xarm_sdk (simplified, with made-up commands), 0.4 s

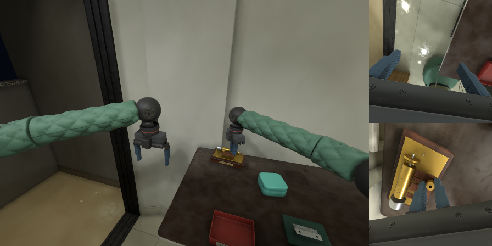R 957 -10 832, 0 0 -100, -87 -50 0, 16. L 644 303 935, 0 0 -100, 0 -100 0, 110. Camera 153 29 1330, 88 26 -40, 28 -96 0
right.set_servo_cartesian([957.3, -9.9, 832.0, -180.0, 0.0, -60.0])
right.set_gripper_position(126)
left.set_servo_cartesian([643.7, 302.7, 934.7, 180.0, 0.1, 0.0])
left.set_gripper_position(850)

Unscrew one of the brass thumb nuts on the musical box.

right.set_servo_cartesian([957.5, -10.1, 832.3, -180.0, 0.0, -8.2])
right.set_gripper_position(0)
left.set_servo_cartesian([643.5, 302.6, 934.8, 180.0, 0.1, 0.0])
